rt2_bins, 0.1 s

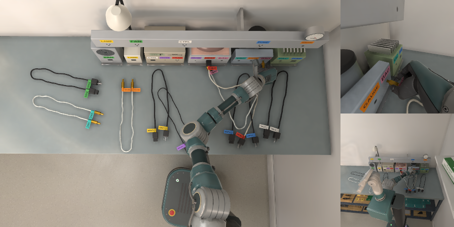R -162 -794 891, 6 -61 -79, -97 -22 9, 3, tips 18 32 124, 16 56 126, 7 45 63, -10 43 56, -22 42 51. Base. Camera 224 -318 2125, 2 -13 -99, -98 -18 0

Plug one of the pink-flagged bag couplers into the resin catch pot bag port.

0 129 127 128 128 128 128 255 128 127 129 128 129 129 128 128 128 128 128 128 128 128 128 128 128 128
